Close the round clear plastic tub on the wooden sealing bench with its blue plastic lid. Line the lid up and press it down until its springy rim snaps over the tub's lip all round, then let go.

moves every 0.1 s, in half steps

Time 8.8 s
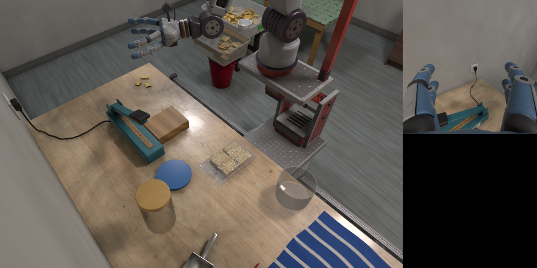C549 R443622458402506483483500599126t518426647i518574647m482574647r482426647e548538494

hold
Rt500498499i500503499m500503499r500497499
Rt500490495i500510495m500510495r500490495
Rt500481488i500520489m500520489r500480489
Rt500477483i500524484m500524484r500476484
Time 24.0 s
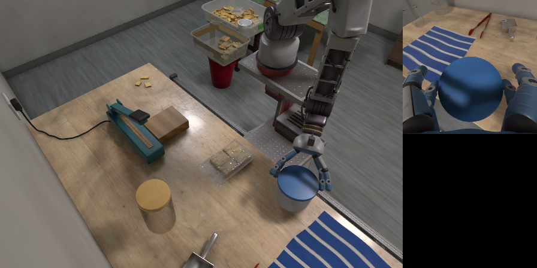C549 R572699370471558424407501536126t518416640i518584641m482571646r482429646e588569431

Rm500500499r500499499
Rm500502499r500497498
Rm500504498r500495497
Rm500506497r500492496
Rm500510496r500490496
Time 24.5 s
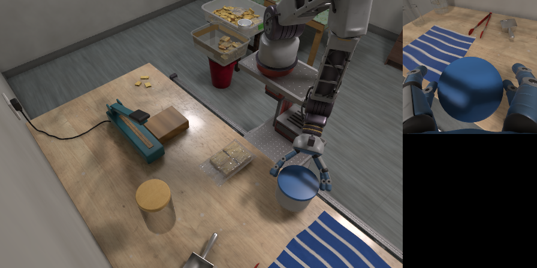C549 R572699370471558424407501536126t518416640i518584641m482575644r482425644e588569431

Rm500509496r500492497
Rt500503503m500503500r500494498
R500492500t500505503i500497502m500498502r500500501
R499480502i500498501m500499501r500501501
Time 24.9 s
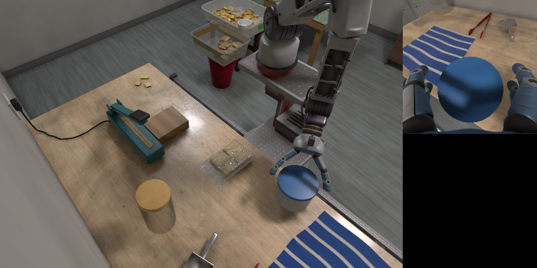C549 R572698370471558424407501536126t518418642i518584641m482582642r482416641e588569431

R501470503t500508503i500492504m500493503r500509504
R501470503t500501501i500499501m500499501r500503502
R502476501t500503502i500497502m500496503r500504503
R500486500t500504502i500496503m500494502r500505503
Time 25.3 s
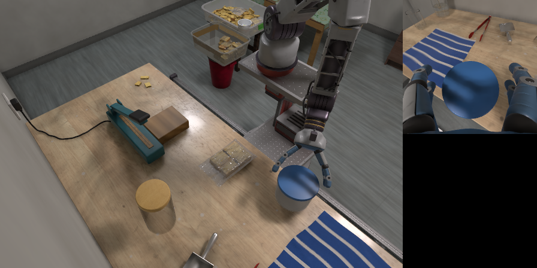C549 R572693370471558424407501536126t518422645i518580643m482579644r482421644e587564436

Rt500509502i500491503m500490502r500509502
Rt500509501i500489503m500489501r500511502
Rt500507500i500490501m500490500r500511500
R500502500i500491500m500490500r500510500
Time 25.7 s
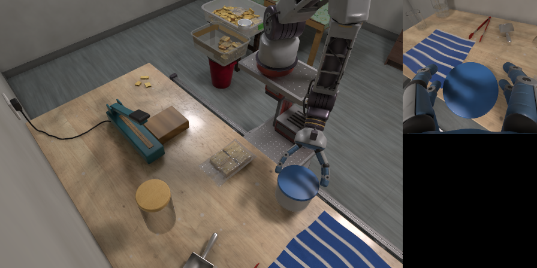C549 R572692370471558424407501536120t518433647i518568647m482566647r482433647e587563436

R500504500t500503500i500491500m500489500r500511500
R500506500t500506500i500490500m500495500r500505500
R500506500t500508500i500495500m500495500r500505500
R500508500t500509500i500495500m500496500r500505500
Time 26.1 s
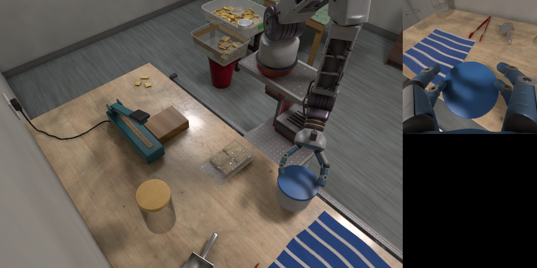C549 R572693370471558424407501536102t518440647i518558647m482557646r482442647e587564435

R500510500t500500501r500504500
R500512500t500503501i500488501m500488501r500511501
R500514500t500499500i500497500m500499500r500501500
R500518500t500504499
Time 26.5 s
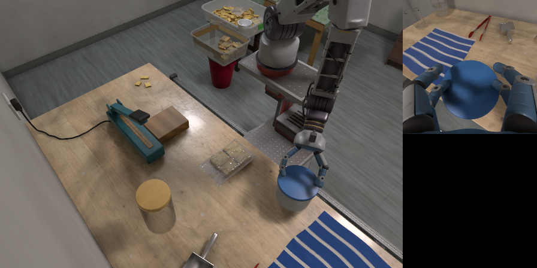C549 R572695370471558424407501536091t518443647i518550647m482553647r482449647e587566434

R500524500t500503500i500498500m500496501r500503500
R500530500t500503500i500502500m500500501r500497500
R499534502m500500501
R497536501
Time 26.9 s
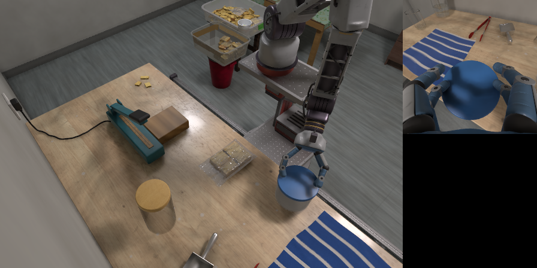C549 R573695370470557423407500536090t518446647i518552647m482554646r482450646e588567433

R497538501r500495501
hold
Rm500499502r500494501
Rr500493501
hold
R497532501m500498503r500492502
R497514501
R497490501t500499500i500501500m500499503r500490501
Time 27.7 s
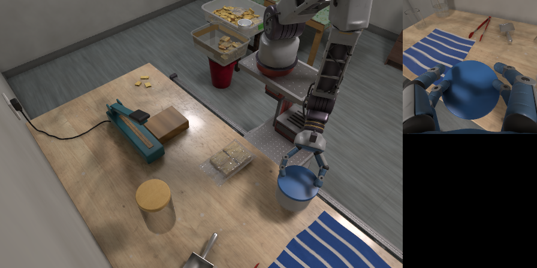C549 R573695370471557424407500536090t518447647i518553647m482553647r482449647e588566434

R500456500t500495500i500505500m500504502r500486499
R504420501t500492500i500508500m500509500r500488498
R505402509t500490500i500511500m500511499r500493499
R506402511t500490500i500511500m500512498r500494500
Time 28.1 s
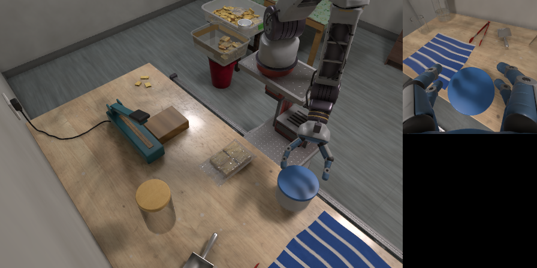C549 R573682371471558424407501536105t518439647i518560647m482560648r482435646e586556445

R507410514t500490499i500512499m500512498r500493500
R507420514t500492500i500511499m500512498r500491499
R506438513t500490497i500511497m500511496r500491497
R504454510t500488495i500511495m500511495r500490495
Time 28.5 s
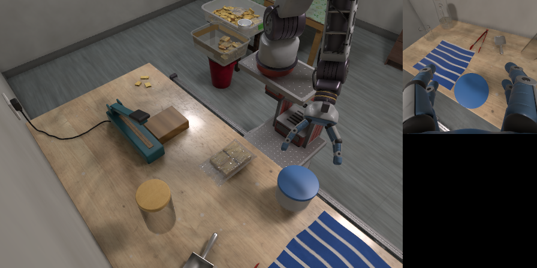C549 R574666374471558424407501536126t518427646i518575646m482575646r482425646e584545462

R502476505t500487494i500511494m500511494r500489494
Rt500486492i500512492m500512492r500488492
R500500500t500490493i500511493m500511493r500489493
hold
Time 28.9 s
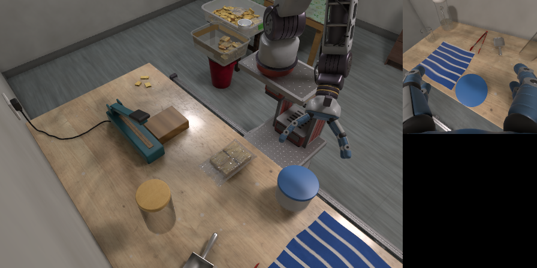C549 R575663375471558424407501536126t518411638i518588638m482588638r482412638e583543466

Ri500504497m500504497r500496497
Rt500499499
hold
hold
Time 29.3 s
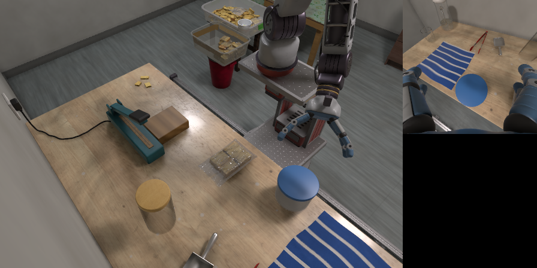C549 R575663375471558424407501536126t518408635i518592635m482591635r482408635e583543466

hold
hold
hold
hold
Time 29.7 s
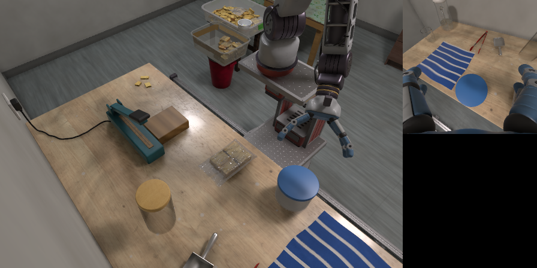C549 R575663375471558424407501536126t518408635i518592635m482592635r482408635e583543466

done
